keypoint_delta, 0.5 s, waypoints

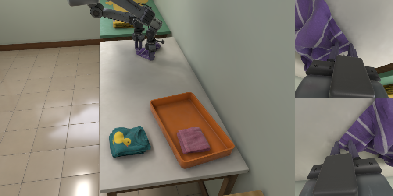R 33 918 1635, 0 100 0, -24 0 97, 30. L -71 918 1803, 0 100 0, -79 0 61, 31. Base. Camera 933, 0 63 78, 100 0 0

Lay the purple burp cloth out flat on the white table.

R500504500499499500499499500 L499504500506500498499499503
